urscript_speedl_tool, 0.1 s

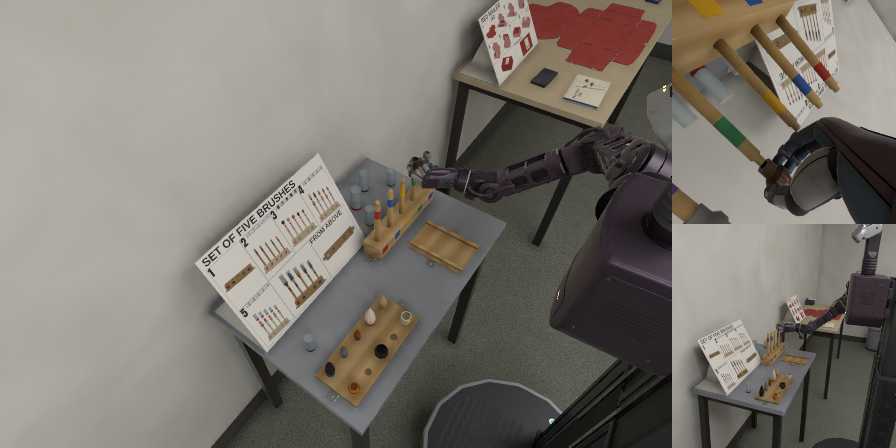R 160 858 896, -53 -8 84, -85 2 -53, 18, tips 13 24 104, 20 54 105, 4 54 105, -9 36 47, -18 35 43. Base. Camera 1058, -5 77 63, 100 7 0

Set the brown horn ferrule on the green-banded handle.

speedl(in_tool([0.021, -0.001, -0.002, 0.00, 0.05, 0.04]), a=5)
rq_move(247)
set_thumb([0.000, 0.000, 0.000])
set_index([0.000, 0.000, 0.000])
set_middle([0.000, 0.000, 0.000])
set_ring([0.000, 0.000, 0.000])
set_little([0.000, 0.000, 0.000])
set_base([0.000, 0.000, 0.00])
